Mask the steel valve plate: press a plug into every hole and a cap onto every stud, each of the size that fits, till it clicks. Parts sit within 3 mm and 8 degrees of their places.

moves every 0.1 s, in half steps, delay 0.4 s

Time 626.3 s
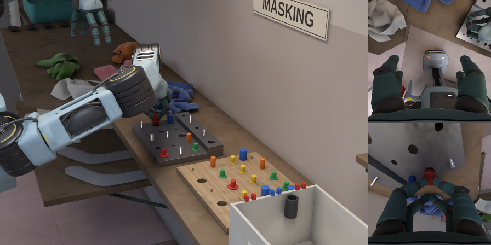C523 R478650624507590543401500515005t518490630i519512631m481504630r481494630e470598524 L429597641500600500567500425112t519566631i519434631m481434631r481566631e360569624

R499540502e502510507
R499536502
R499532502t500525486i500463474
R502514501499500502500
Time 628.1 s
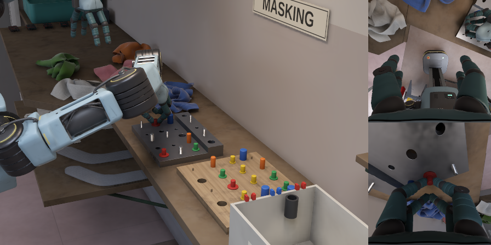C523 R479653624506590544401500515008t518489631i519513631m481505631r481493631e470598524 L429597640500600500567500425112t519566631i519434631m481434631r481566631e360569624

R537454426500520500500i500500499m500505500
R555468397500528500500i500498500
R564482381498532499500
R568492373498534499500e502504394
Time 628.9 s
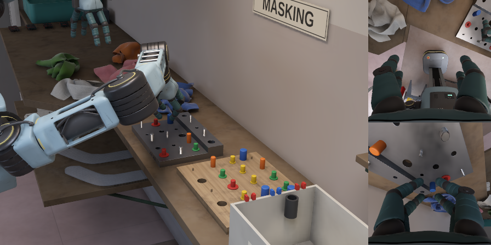C523 R490644604515590542405500532021t518481631i519519631m481518631r481482631e471596505 L430597640500600500567500425112t519566631i519434631m481434631r481566631e360569624

R569500369497536500500
R569500369497536500500
R569500369497536500500
R567500370498536499500
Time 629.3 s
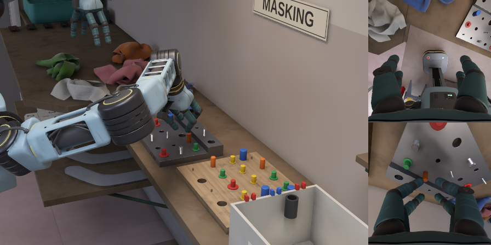C523 R502644583522589539414499550021t518481631i519518631m481518631r481482631e470600488 L430597640500600500567500425112t519566631i519434631m481434631r481566631e360569624

R567500370498534499500
R567500370498534499500
R567502370497534500500
R564506378497534500500
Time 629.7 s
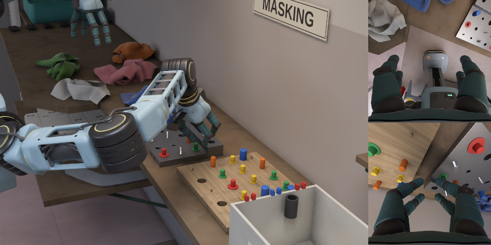C523 R514644562529590533425499566021t518481631i519518631m481518631r481482631e466608475 L430597640500600500567500425112t519566631i519434631m481434631r481566631e360569624

R556512390497530500500
R541520419498522499500
R523524449498514499500
R511520475498508499500
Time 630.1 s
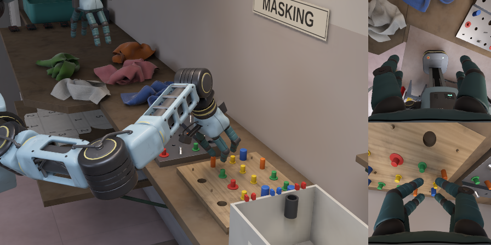C523 R524644543534590528437499578021t518481631i519518631m481518631r481482631e463614468 L430597640500600500567500425112t519566631i519434631m481434631r481566631e360569624

R504510490
hold
hold
hold
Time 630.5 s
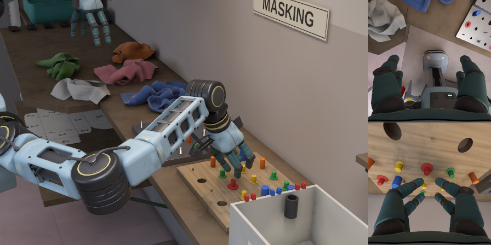C523 R531648530537590524446499584021t518481631i519518631m481518631r481482631e461619464 L430597640500600500567500425112t519566631i519434631m481434631r481566631e360569624

hold
hold
hold
R496498502
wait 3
R496510499t500504500i500496500m500495500r500504500
R496524499
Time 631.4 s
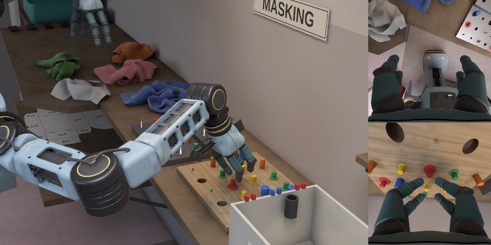C523 R531649530537590523448500585021t518481631i519518631m481518631r481482631e460620463 L430597640500600500567500425112t519566631i519434631m481434631r481566631e360569624

R496528499i500496500m500495500r500504500
R497522500t500504500i500496500m500495500r500504500
Ri500496500m500495500r500504500
Rt500504500i500496500m500495500r500504500
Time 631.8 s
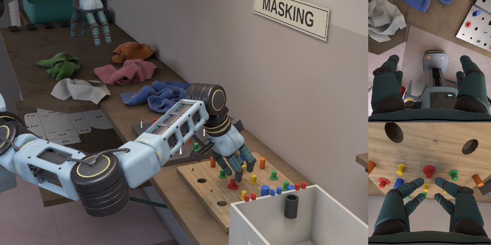C523 R531650530537590523448500585016t518484631i519516631m481515631r481484631e460620463 L430597640500600500567500425112t519566631i519434631m481434631r481566631e360569624

Rt500499500i500501500m500495500r500504500
Ri500501500m500495500r500504500
Rm500495500r500504500
Rm500497500r500504500
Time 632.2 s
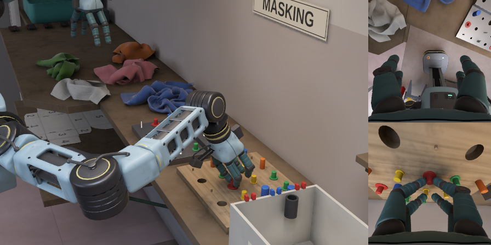C523 R531653530537590523448500585010t518487631i519513631m481511631r481488631e460621462 L430597640500600500567500425112t519566631i519434631m481434631r481566631e360569624

Rr500504500
Rt500502500i500496499m500496498r500504499
Rt500506498i500489496m500489495r500509495
Rt500504500i500495500m500498499r500504499
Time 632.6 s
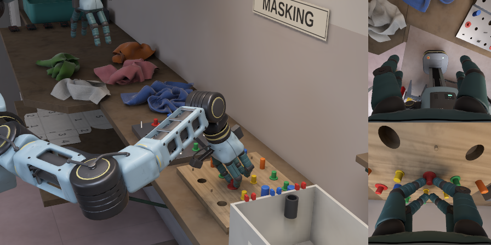C523 R531653530537590523448500585012t518486631i519514631m481506632r481492631e460621462 L430597640500600500567500425112t519566631i519434631m481434631r481566631e360569624

R497486500t500502499i500497499m500495498r500505498
R497466500t500505498i500492497m500489495r500511496
R494448519500498500500t500509496i500485493m500483492r500517492
R488436550500494500500i500485493m500483491
R481440586500488500500t500509496i500485493m500483491r500517491
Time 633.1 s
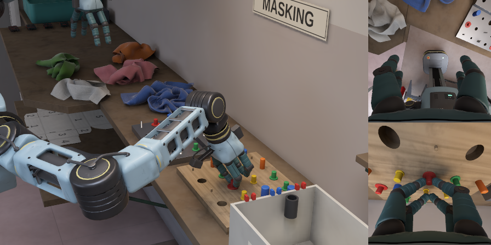C523 R531653530537590523448500585008t518487631i519511631m481505631r481493631e460621462 L430597640500600500567500425112t519566631i519434631m481434631r481566631e360569624

R475456614500484500500e533436560
R471476631500482500500e533436571
R470488638500482500500e529440576
R470496641501480498500e529446586
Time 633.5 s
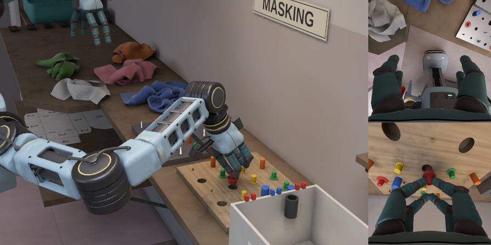C523 R530645534537590524446500584007t518488630i519511631m481505631r481494631e463616467 L430597640500600500567500425112t519566631i519434631m481434631r481566631e360569624

R469500643501480498500
R470504638503480500500
R471508628502482501500
R476514604502486501500
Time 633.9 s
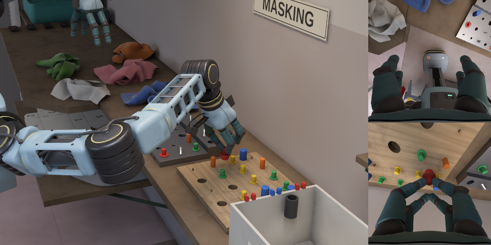C523 R527641552535590526439500579006t518488630i519511631m481505631r481494631e467608475 L430597640500600500567500425112t519566631i519434631m481434631r481566631e360569624

R482520572501490498500
R489520540501494498500
R494512519
hold
